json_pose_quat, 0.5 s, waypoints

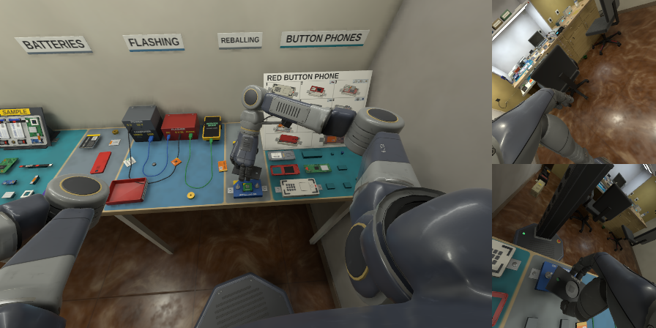R 456 -151 84, 10 2 -100, -84 55 -7, 45, tips 16 17 124, 24 76 126, 6 76 125, -10 43 56, -22 42 51. L 114 464 252, 2 1 -100, 77 -64 1, 96, tips 15 12 123, 21 -106 124, 4 -106 125, -13 -107 122, -28 -104 102. Base. Head -19 52. Camera 105 -25 591, 59 -20 -79, -32 -95 0
{"right": {"position": [0.456, -0.151, 0.084], "rotation": [0.046, -0.476, 0.878, -0.016], "gripper": 0.045, "thumb": [0.016, 0.017, 0.124], "index": [0.024, 0.076, 0.126], "middle": [0.006, 0.076, 0.125], "ring": [-0.010, 0.043, 0.056], "little": [-0.022, 0.042, 0.051]}, "left": {"position": [0.114, 0.464, 0.252], "rotation": [0.001, -0.904, -0.427, -0.011], "gripper": 0.096, "thumb": [0.015, 0.012, 0.123], "index": [0.021, -0.106, 0.124], "middle": [0.004, -0.106, 0.125], "ring": [-0.013, -0.107, 0.122], "little": [-0.028, -0.104, 0.102]}, "base": [0.000, 0.000, 0.000], "head": [-0.329, 0.900]}

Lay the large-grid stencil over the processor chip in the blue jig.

{"right": {"position": [0.428, -0.145, 0.052], "rotation": [-0.003, -0.608, 0.794, -0.002], "gripper": 0.030, "thumb": [0.018, 0.040, 0.119], "index": [0.023, 0.064, 0.124], "middle": [0.006, 0.065, 0.122], "ring": [-0.011, 0.043, 0.055]}, "left": {"position": [0.114, 0.465, 0.251], "rotation": [0.000, -0.904, -0.427, -0.011]}, "head": [-0.327, 0.901]}
